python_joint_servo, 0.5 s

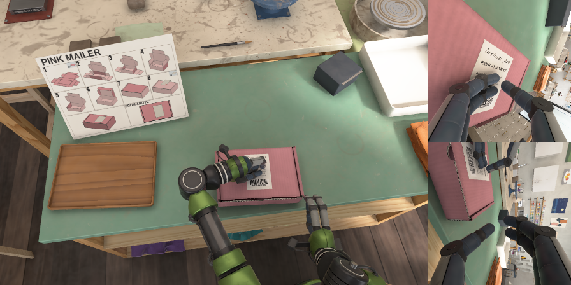R joints -52 -6 120 -34 -101 64, 463 -42 1015, 89 -38 -26, 24 -10 97, 15, tips 0 -17 145, 12 15 146, -12 15 147. L joints 0 28 63 85 -91 90, 629 18 956, -1 -71 -71, -1 -71 71, 3, tips 0 11 145, 12 -9 146, -12 -10 146. Torso joints 673. Base. Camera 372 261 1828, 41 -16 -90, -42 -91 -3
right.servo_j([-0.908, -0.108, 2.094, -0.602, -1.770, 1.123])
right.gripper.move(0.015)
right.move_thumb(0.000, -0.017, 0.145)
right.move_index(0.012, 0.015, 0.146)
right.move_middle(-0.012, 0.015, 0.147)
left.servo_j([0.008, 0.483, 1.092, 1.486, -1.593, 1.569])
left.gripper.move(0.003)
left.move_thumb(0.000, 0.011, 0.145)
left.move_index(0.012, -0.009, 0.146)
left.move_middle(-0.012, -0.010, 0.146)
torso.move(0.673)
base.move(0.000, 0.000, 0.000)

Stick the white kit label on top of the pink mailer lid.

right.servo_j([-0.910, -0.109, 2.095, -0.603, -1.771, 1.125])
right.move_middle(-0.012, 0.015, 0.146)
left.servo_j([0.027, 0.402, 1.257, 1.489, -1.620, 1.653])
left.gripper.move(0.005)
left.move_thumb(0.000, 0.012, 0.145)
left.move_index(0.012, -0.011, 0.147)
left.move_middle(-0.012, -0.012, 0.147)
